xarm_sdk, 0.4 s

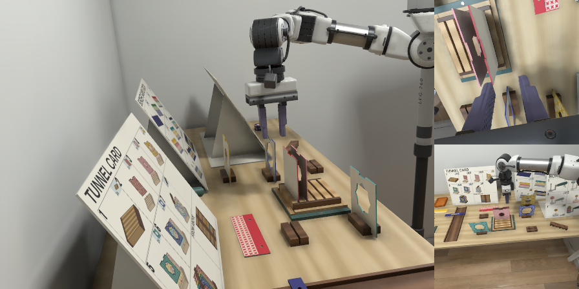R 754 159 966, 0 1 -100, 100 -8 0, 32. Base. Camera 1050 1068 1235, -17 -94 -29, -98 20 -9
arm.set_servo_cartesian([754.4, 159.0, 966.3, -179.8, -0.8, 85.7])
arm.set_gripper_position(244)
base.move(0.0, 0.0, 0.0)

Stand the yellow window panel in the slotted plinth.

arm.set_servo_cartesian([803.6, 71.1, 965.3, -180.4, -0.5, 85.7])
